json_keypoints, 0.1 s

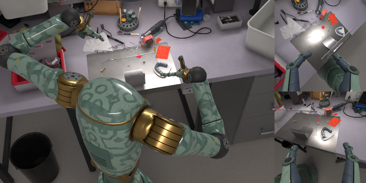R 428 -2 918, 38 73 -57, 87 -49 -4, 83, tips 0 -50 96, 0 49 97. L 351 305 1023, 48 -15 -86, -8 -99 13, 40, tips 0 29 97, 0 -22 97. Camera -389 -401 1904, 51 37 -78, 52 -85 -6
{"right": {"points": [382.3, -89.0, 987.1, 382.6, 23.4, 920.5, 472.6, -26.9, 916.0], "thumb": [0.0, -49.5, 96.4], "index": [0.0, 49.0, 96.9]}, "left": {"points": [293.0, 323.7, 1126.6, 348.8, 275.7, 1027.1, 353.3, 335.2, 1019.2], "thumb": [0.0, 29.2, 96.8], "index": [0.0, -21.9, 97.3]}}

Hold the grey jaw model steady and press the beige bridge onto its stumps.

{"right": {"points": [415.0, -84.4, 960.9, 412.7, 29.1, 896.3, 504.4, -18.0, 892.7]}, "left": {"points": [319.9, 330.8, 1083.3, 363.5, 294.6, 975.0, 365.6, 341.0, 970.3], "thumb": [0.0, 21.2, 96.8], "index": [0.0, -15.9, 97.3]}}
